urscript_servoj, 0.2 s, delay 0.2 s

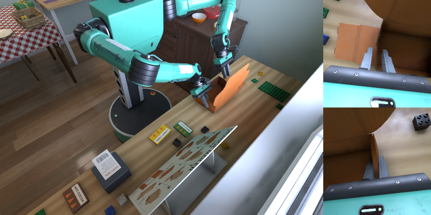R joints 95 -3 -120 97 -132 71 -64, 579 114 34, 65 3 -76, 4 -100 0, 9. L joints 104 70 -121 129 51 -61 74, 527 328 95, 50 1 -86, 3 -100 0, 22. Torso joints 531. Base. Camera 921 -489 804, -50 40 -77, 64 77 -2
servoj([1.6519, -0.0574, -2.0992, 1.6925, -2.3069, 1.2381, -1.1183]) # right
rq_move(234) # right
servoj([1.8105, 1.2141, -2.1153, 2.2583, 0.8970, -1.0635, 1.2923]) # left
rq_move(203) # left
set_torso([0.531])
set_base([0.000, 0.000, 0.0000])

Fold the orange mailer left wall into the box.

servoj([1.6360, -0.0047, -2.0894, 1.7288, -2.3718, 1.1873, -1.0606]) # right
rq_move(255) # right
servoj([1.8474, 1.5017, -2.1150, 2.2947, 1.0290, -1.0790, 0.9768]) # left
set_base([0.000, 0.000, -0.0004])
